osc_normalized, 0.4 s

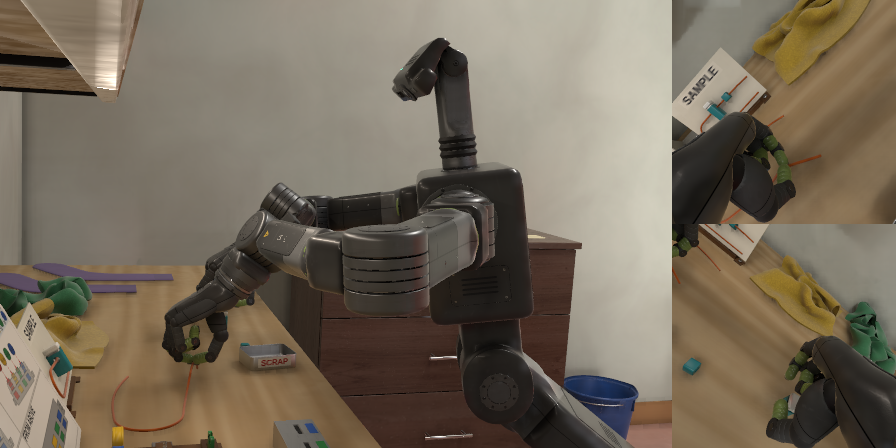R 460 23 49, 0 10 -100, 89 46 4, 14, tips 17 26 106, 17 67 107, 7 43 72, -10 40 65, -21 39 58. L 444 295 26, 0 1 -100, -99 -15 0, 0, tips 17 -39 107, 19 -52 108, 7 -45 64, -10 -42 57, -22 -41 52. Camera 136 1399 390, 9 -99 -12, -99 -10 5

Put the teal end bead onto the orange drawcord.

[-0.260, 0.399, -0.087, 0.295, 0.150, -0.035, 0.72, 0.000, 0.006, -0.001, 0.000, 0.000, 0.000, 0.000, 0.006, 0.007, -0.003, 0.003, 0.006, -0.002, 0.000, 0.007, 0.000, 0.000, 0.000, 0.000, 0.000, 0.000, 1.00, 0.000, 0.000, 0.000, 0.000, 0.000, 0.000, 0.000, 0.000, 0.000, 0.000, 0.000, 0.000, 0.000, 0.000, 0.000]
